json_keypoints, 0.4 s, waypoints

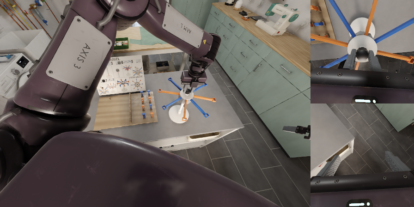R 430 -467 1224, 51 -23 -83, -12 -97 20, 110. L 540 -10 1153, 0 0 -100, 32 -95 0, 29. Base. Head 22 57. Camera 120 22 1610, 50 20 -84, 37 -93 0
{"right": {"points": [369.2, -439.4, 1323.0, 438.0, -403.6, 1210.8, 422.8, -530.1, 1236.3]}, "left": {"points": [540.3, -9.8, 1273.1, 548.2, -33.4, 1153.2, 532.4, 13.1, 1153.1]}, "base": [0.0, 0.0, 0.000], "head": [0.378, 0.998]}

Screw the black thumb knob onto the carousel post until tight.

{"right": {"points": [369.5, -439.6, 1322.9, 438.4, -403.8, 1210.7, 423.1, -530.3, 1236.2]}, "left": {"points": [540.6, -9.5, 1274.0, 550.8, -40.2, 1154.1, 530.2, 20.5, 1153.9]}, "base": [0.3, -0.7, 0.000], "head": [0.381, 0.999]}
